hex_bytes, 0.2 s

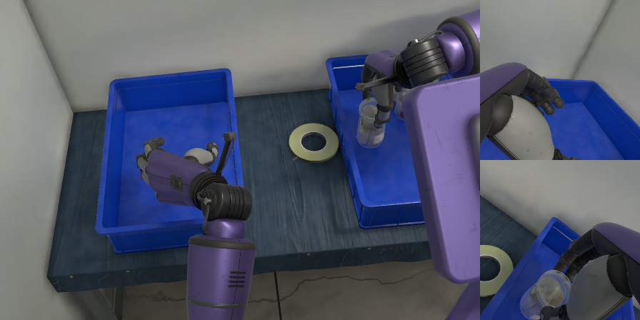R 310 1100 1035, -1 100 1, -8 -1 100, 74, tips 26 33 217, 37 135 220, 7 132 219, -22 128 213, -48 132 191. L -214 1091 911, 7 54 84, 100 0 -8, 115, tips 26 -11 217, 37 -152 219, 6 -153 219, -21 -153 213, -48 -157 191. Camera 2017, -5 78 62, 100 6 0

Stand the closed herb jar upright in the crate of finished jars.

7ED7F98897E4820800A63800800800800800800800800800800800800800800800800800800800800800501800800800800800800800800800800800800800800800
